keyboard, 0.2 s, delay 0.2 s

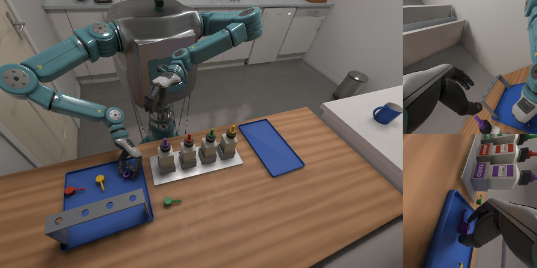R -225 684 377, -21 71 -68, 96 0 -29, 21, tips 15 21 125, 16 72 125, 6 43 74. L -119 441 493, -22 77 -60, 26 64 72, 46, tips 15 -16 124, 23 -77 125, 6 -77 126. Base. Camera 710, 7 75 66, 100 -10 0

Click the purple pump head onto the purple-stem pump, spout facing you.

R> x11 thumb 0 3 0 index 0 -2 0 L> x1
